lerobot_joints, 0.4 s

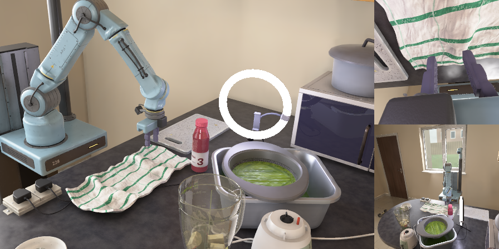R joints -23 30 -2 112 -9 44 4, 491 169 97, -1 0 -100, 8 -100 0, 36. Torso joints 590. Camera 1324 -762 716, -54 73 -41, 80 61 3
{"j1.pos": -23.1, "j2.pos": 30.2, "j3.pos": -2.4, "j4.pos": 112.4, "j5.pos": -9.4, "j6.pos": 44.0, "j7.pos": 3.7, "grip.pos": 49, "t1.pos": 590.0}

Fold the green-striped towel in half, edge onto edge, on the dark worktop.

{"j1.pos": -31.8, "j2.pos": 32.8, "j3.pos": -2.2, "j4.pos": 107.5, "j5.pos": -10.0, "j6.pos": 46.6, "j7.pos": 11.7, "grip.pos": 50, "t1.pos": 589.9}
